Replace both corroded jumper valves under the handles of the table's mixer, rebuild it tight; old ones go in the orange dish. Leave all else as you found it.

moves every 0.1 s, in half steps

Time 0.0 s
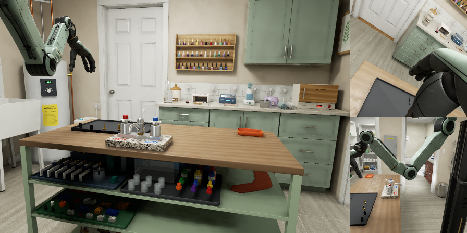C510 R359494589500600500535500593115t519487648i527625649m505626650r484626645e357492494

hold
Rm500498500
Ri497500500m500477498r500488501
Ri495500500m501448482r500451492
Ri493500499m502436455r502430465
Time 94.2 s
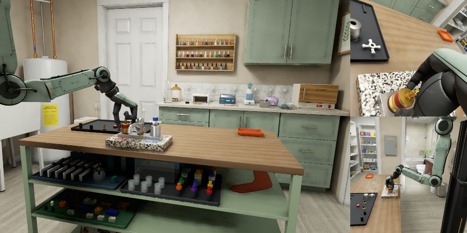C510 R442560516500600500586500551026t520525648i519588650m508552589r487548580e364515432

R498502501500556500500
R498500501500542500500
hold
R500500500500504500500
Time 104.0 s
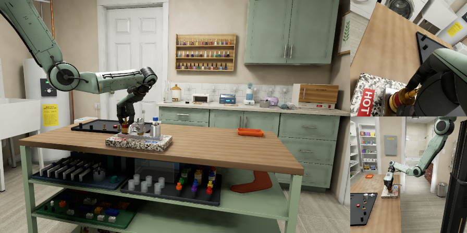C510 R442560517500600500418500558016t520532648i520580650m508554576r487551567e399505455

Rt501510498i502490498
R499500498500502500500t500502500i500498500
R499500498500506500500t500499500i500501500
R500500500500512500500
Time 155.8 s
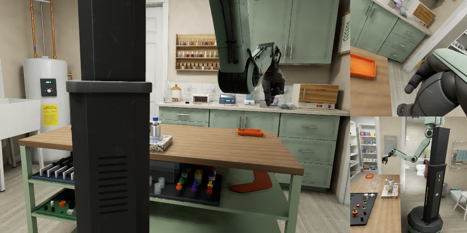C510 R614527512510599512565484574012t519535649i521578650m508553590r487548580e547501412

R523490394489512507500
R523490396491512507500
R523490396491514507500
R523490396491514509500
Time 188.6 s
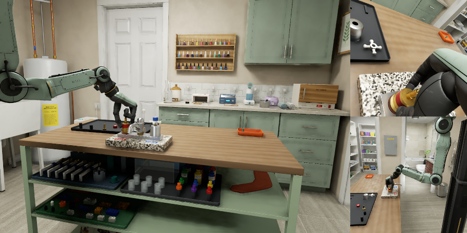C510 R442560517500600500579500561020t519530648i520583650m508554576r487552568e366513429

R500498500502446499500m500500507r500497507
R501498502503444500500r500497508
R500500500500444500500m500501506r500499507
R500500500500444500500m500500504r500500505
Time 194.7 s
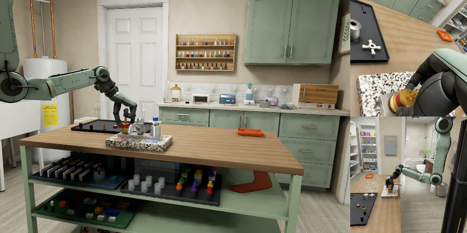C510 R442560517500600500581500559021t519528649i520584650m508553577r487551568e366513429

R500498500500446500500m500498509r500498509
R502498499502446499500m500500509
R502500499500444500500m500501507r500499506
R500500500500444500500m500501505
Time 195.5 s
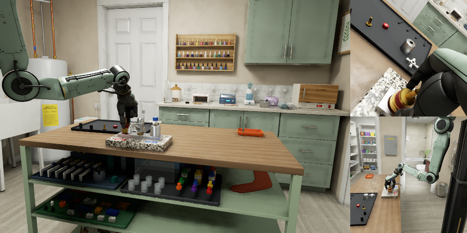C510 R442560517501600500505500600026t519525649i519587650m508552589r487548579e376512436

R500502500500424500500
R498502501500418500500
R498500501498414501500m500501501
R498500501498410501500
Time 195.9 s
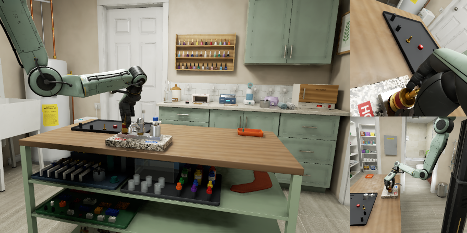C510 R442560517500600500447500585026t519525649i519587650m508552589r487548579e392508445

R498502501499410498500m500501502
R497500500499422498500
R499500498500456500500
R499500498
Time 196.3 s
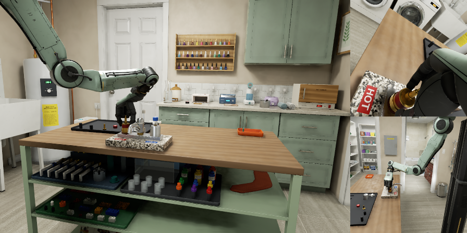C510 R442560517500600501411500545026t519525649i519587650m508553590r487548579e403502456

hold
hold
Rt500503500i500496500m500500499
Rt500505500i500494500
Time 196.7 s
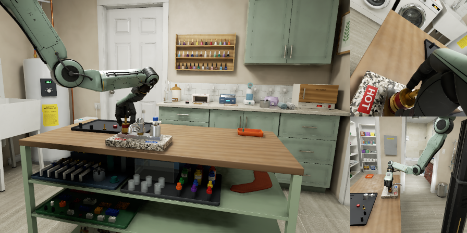C510 R442560517500600500411500545025t519525649i520587650m508553590r487548579e403501456

Ri500494500
R499500498500500500500t500504500i501493500
Rt500504500i501493500
R502500499t500504500i500498500
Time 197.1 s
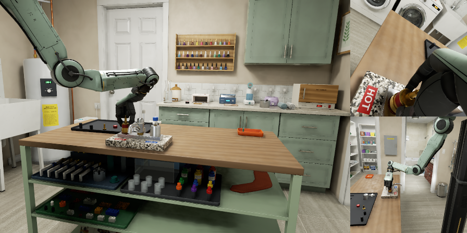C510 R441560517499600500410500545017t519530649i520580651m508553590r487548579e403501456

Ri501494498
Rt501509498i502488497m500500497r500501497
Rt501514496i502483495m500499496r500500496
Ri502483495m500500496
R500500497500506500500t501515496i502482495m500500496r500500497
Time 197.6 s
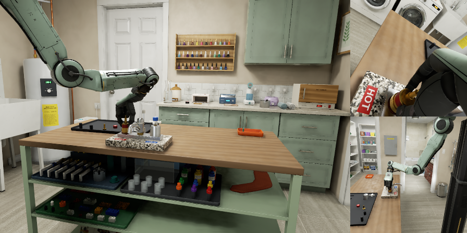C510 R441560517500600500410500545015t519532648i520579650m508553586r487548576e403501456

R502498499500524500500m500500496r500500497
R502498499502544499500m500500496r500500497
R502500499502566499500t503515497m500500496r500501497
R502500499500580500500m500500496r500501497
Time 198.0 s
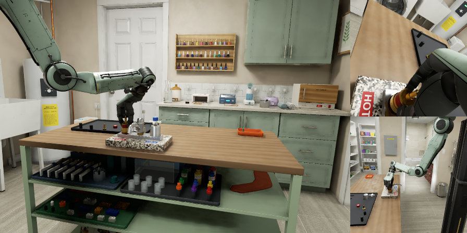C510 R441560517500600500428500569015t519532648i520579650m508553582r487549572e397505450

R500498497500584500500
R500500497502584499500m500500497r500501497
R500500497502584499500m500500497
R499498498502580499500
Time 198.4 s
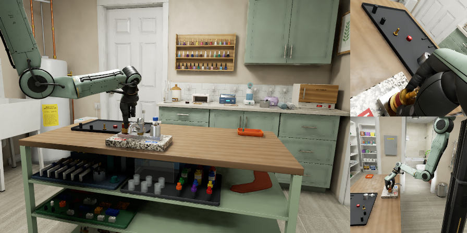C510 R442560517499600500482500598015t519532649i520579650m508553578r487550568e382511439

R499500498502576499500m500501498r499501499
R499500498500570500500
R499498498499566498500
R499500498500560497500
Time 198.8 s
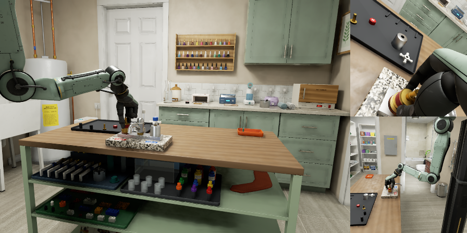C510 R442560517499600499535501594015t519532649i520579650m508554576r486551568e371513432

R499500498502558499500
R499498498500556500500
R499500498500556500500
R499500498500556500500
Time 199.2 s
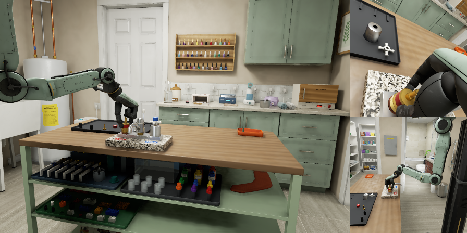C510 R442560517499600500570500571015t520532649i520579650m508554576r486551568e367513429

R499500498500556500500
R498500501499556498500
R497500500499558498500
R499500498500544500500
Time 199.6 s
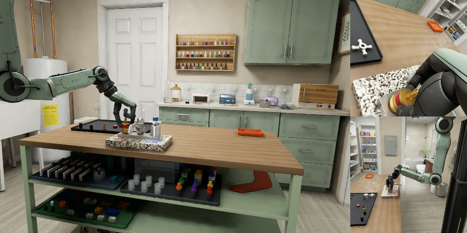C510 R442560517500600500593500536015t520532649i520579650m508554576r486551568e367513431

R500500500500520500500
hold
hold
R498500501500498500500t500509498i501489498
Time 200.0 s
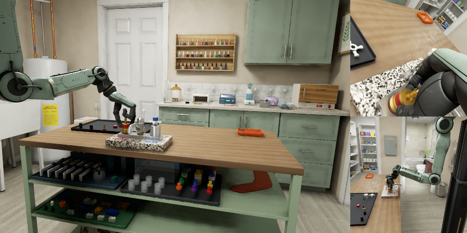C510 R442560517500600500596500528016t520532649i520579650m508554576r486551568e368513432

R498500501500494500500t500503499i500497499
R500500500500490500500t500499500i500500499
R500500500500482500500i500500499
R500500500500466500500t500499500i500501500
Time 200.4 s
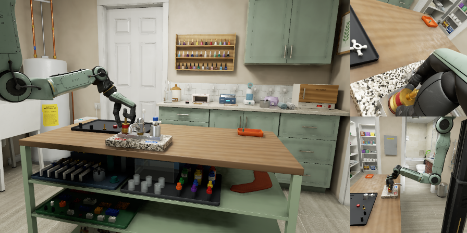C510 R442560517500600500593500536018t520531649i520581650m508554576r486551568e368513431

R499500498500452500500t500499500
R499498498500446500500t500496500i500503500
R500498500502446499500t499494500i499507500m500499505r500499504
R501500502502446499500m500499507r500499506
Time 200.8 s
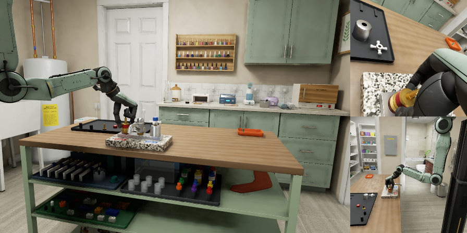C510 R441560517500600500573500568023t520527649i520585650m508554577r486551568e366513429

R502500499500444500500t500498500i500503500m500499505r500499506
R502500499500444500500m500501506r501499506
R500500500500444500500i500499500m500502506r501499506
R500500500500442500500m500500507r500499505
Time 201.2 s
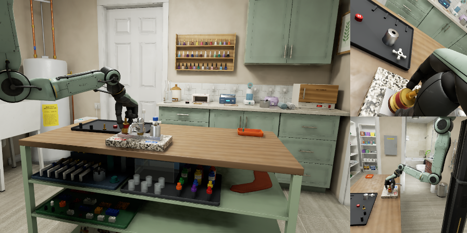C510 R442560517501600500538500592027t520525649i520588650m508554585r487549577e370513431

R501500502500438500500m500498505r500499503
R500500500498434501500
R500502500498428501500m499499502
R500502500500422500500
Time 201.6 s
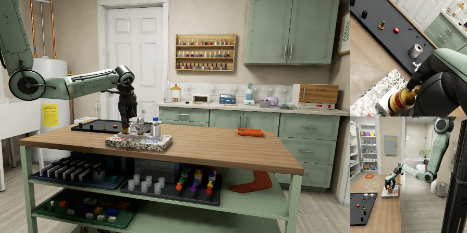C510 R442560517501600500489500599026t520525649i519588650m508552589r487548580e380511438

R500502500500416500500
R498500501498412501500
R498500501498412501500m500501501
R497502500500412500500
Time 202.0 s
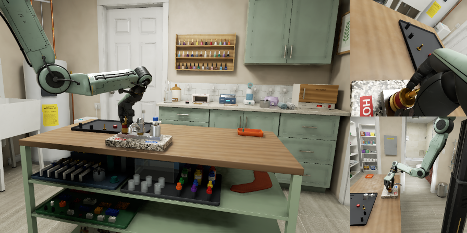C510 R442560517500600500430500572025t520525649i520587650m507552589r487548580e396506449

R499500498499428498500
R499500498497462500500
R497500500
hold
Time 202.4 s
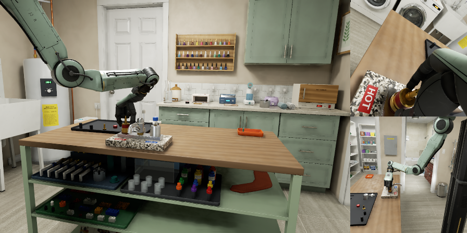C510 R442560517500600500410500544026t520525649i519588650m508552590r487548580e403501456

hold
Rt500503500i501496500
Rt500505500i501494500
Rt500505500m501500500
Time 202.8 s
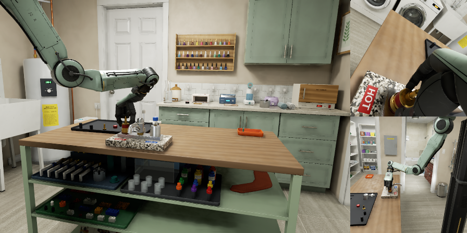C510 R442560517500600499411500545022t520528649i520585650m508552590r487548580e403501456

Rt500504500i500494500
Rt500504500i500494500
Rt500504500i500497500m499500500
Rt500502499i501496499
Rt500508498i501490497m500500497r500500498
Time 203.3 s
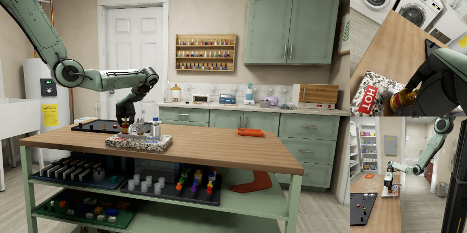C510 R442560517500600499411500545016t520531649i521580651m508552590r487548580e403501456

Rt501513497i502485496m500500496r500500496
Rt501515496i502484495
R500500497502508499500i502484496m500500496r500500496
R502500499502528499500t501513497i502487497m500500496r500500497
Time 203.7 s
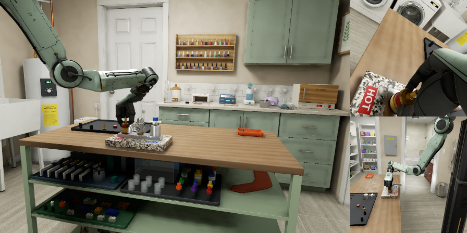C510 R441560517500600500413500549015t519532648i520579650m508553585r487548575e402502455

R502500499500548500500t501514497i502485496m500500496r500500497
R502500499500568500500t502514497i502484496m500500496r500501497
R502500499502580499500m500500496r500501497
R502500499502584499500m500500496r500501497
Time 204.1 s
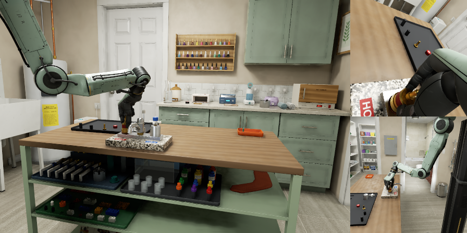C510 R442560517500600499449500586014t519533648i520580650m508553580r487549571e393507446

R499500498502584499500
R500500500502582499500m500501497r500501497
R500500500502580499500
R499500498502574499500
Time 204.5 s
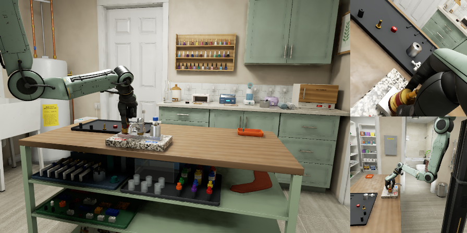C510 R442560517500600500507500600015t520533648i520580650m508554576r487550568e378512436

R499500498500568500500m500500499r500501499
R500500500500564500500
R500500500502560499500
R499500498502556499500
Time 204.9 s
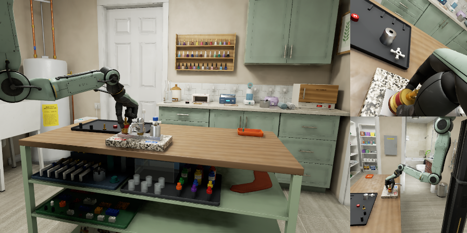C510 R442560517500600500551500586015t519533648i520579650m508554576r487551567e369513430

R500500500499554498500
R500500500499554498500
R499500498500554500500
R499500498500556500500
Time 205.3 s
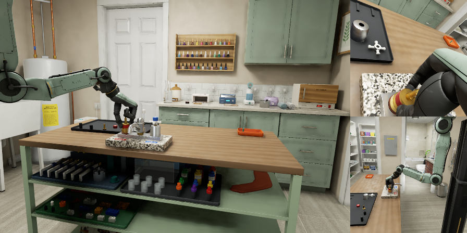C510 R442560517500600500578500562015t520533648i520580650m508554576r487551567e366513428

R500500500500558500500
R500500500498556501500
R500500500498538501500
hold
